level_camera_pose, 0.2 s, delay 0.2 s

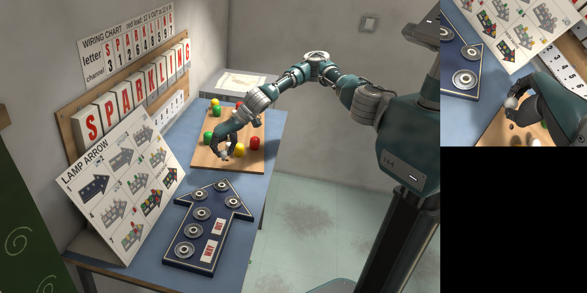R 33 667 968, -1 100 -1, -99 -1 -11, 18, tips 15 31 124, 24 64 125, 7 65 125, -10 42 56, -22 41 51. Base. Camera 758, 2 55 83, 100 -3 0
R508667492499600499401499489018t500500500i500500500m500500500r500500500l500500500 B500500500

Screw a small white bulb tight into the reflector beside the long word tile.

R501667467499600500414499449004t501518494i498490497m500489496r500501499l500501499
